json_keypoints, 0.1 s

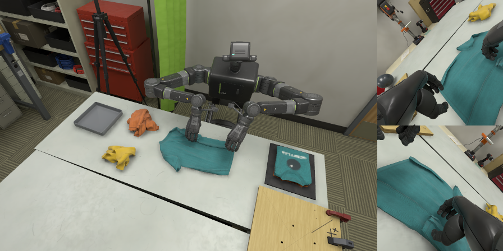R 486 -141 48, -11 0 -99, 99 0 -11, 39, tips 15 20 124, 21 73 125, 4 74 125, -13 74 122, -28 76 109. L 553 64 121, 0 0 -100, -91 42 0, 30, tips 15 -24 124, 21 -69 125, 4 -69 125, -13 -70 122, -28 -72 109. Base. Camera 1304 6 1026, -66 -16 -73, -25 97 2
{"right": {"points": [498.7, -140.8, 167.6, 456.9, -141.2, 51.3, 515.3, -141.0, 45.2], "thumb": [14.6, 19.7, 124.4], "index": [20.6, 73.5, 125.1], "middle": [3.9, 73.6, 125.2], "ring": [-12.5, 73.8, 121.8], "little": [-27.8, 75.8, 109.0]}, "left": {"points": [552.8, 63.1, 241.1, 529.9, 74.0, 121.1, 575.3, 53.0, 121.0], "thumb": [15.1, -24.1, 124.3], "index": [21.1, -68.8, 125.3], "middle": [4.2, -69.4, 125.1], "ring": [-13.0, -70.3, 121.8], "little": [-27.6, -71.8, 109.0]}, "base": [0.0, 0.0, 0.000]}

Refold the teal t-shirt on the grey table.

{"right": {"points": [499.3, -140.1, 158.4, 457.2, -140.4, 42.2, 516.1, -140.3, 36.0], "thumb": [14.1, 19.7, 124.4], "index": [21.0, 73.9, 125.2], "middle": [3.9, 73.8, 125.2], "ring": [-12.5, 74.0, 121.8]}, "left": {"points": [552.5, 62.9, 241.2, 529.6, 73.9, 121.3, 575.2, 52.8, 121.1], "thumb": [15.2, -23.8, 124.5], "index": [21.1, -69.2, 125.7], "middle": [3.8, -69.2, 125.3], "ring": [-13.1, -70.3, 121.9], "little": [-27.3, -71.5, 108.8]}, "base": [0.1, -0.2, 0.000]}
